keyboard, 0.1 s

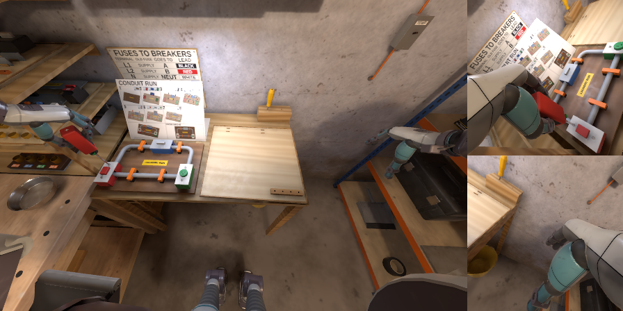R 526 458 322, 0 100 0, 9 0 100, 119, tips 21 -14 152, 30 130 154, 6 130 155. L -557 416 372, -8 99 6, -58 0 -81, 36, tips 21 -30 153, 33 -84 154, 8 -89 154. Base. Head 6 54. Camera 1519, 0 81 58, 100 0 0

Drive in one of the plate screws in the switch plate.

L> r1 x15
